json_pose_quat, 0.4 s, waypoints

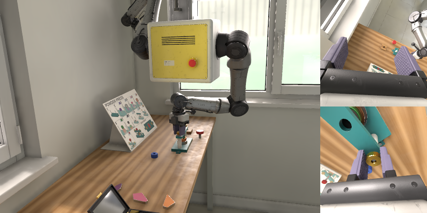R 51 56 105, 0 0 -100, -33 -94 0, 27. L 419 361 615, 33 -75 -57, -91 -40 0, 94. Base. Camera -1312 -434 620, 89 39 -25, 39 -92 -4
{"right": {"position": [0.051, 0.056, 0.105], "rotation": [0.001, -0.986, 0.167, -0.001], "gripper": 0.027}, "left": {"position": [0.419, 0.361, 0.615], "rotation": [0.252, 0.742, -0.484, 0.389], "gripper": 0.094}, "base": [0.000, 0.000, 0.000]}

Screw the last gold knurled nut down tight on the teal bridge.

{"right": {"position": [0.050, 0.056, 0.105], "rotation": [0.001, -0.985, 0.175, -0.001], "gripper": 0.040}}
